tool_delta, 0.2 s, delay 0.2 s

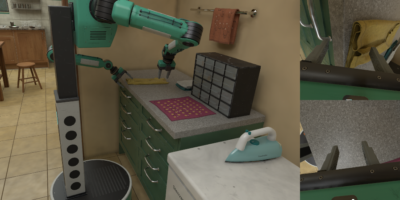R 114 446 1534, -13 94 31, 95 4 30, 51. L -155 570 1752, 70 69 17, 68 -72 15, 90. Base. Camera 1485, 2 38 93, 100 -5 0

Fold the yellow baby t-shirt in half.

L498500501 B500500500
